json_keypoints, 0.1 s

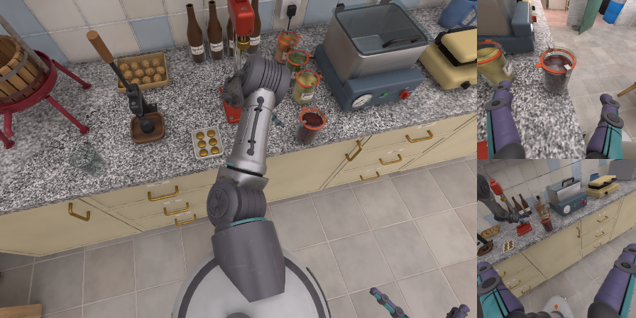R 262 -19 323, 34 87 -35, 90 -41 -17, 83, tips 0 -73 79, 8 72 81, -8 72 81. L 236 495 147, 84 -20 -50, -23 -97 0, 83, tips 0 56 92, 8 -55 94, -8 -55 94. Camera -5 61 762, 10 44 -89, 97 -23 0
{"right": {"points": [221.6, -123.8, 365.3, 215.6, 2.4, 332.1, 308.1, -40.0, 314.8], "thumb": [0.0, -72.9, 78.7], "index": [7.6, 71.7, 81.2], "middle": [-7.6, 71.7, 81.2]}, "left": {"points": [135.3, 518.5, 207.2, 224.5, 444.3, 147.1, 248.4, 544.7, 147.4], "thumb": [0.0, 56.0, 92.2], "index": [7.6, -54.8, 93.9], "middle": [-7.6, -54.8, 93.9]}}

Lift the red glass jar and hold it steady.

{"right": {"points": [221.4, -123.9, 365.6, 215.5, 2.3, 332.4, 307.9, -40.1, 315.0], "thumb": [0.0, -73.2, 78.6], "index": [7.6, 72.7, 79.7], "middle": [-7.6, 72.7, 79.7]}, "left": {"points": [142.5, 515.2, 173.3, 237.1, 439.3, 124.9, 261.1, 539.6, 124.3], "thumb": [0.0, 51.0, 95.2], "index": [7.6, -48.8, 96.9], "middle": [-7.6, -48.8, 96.9]}}
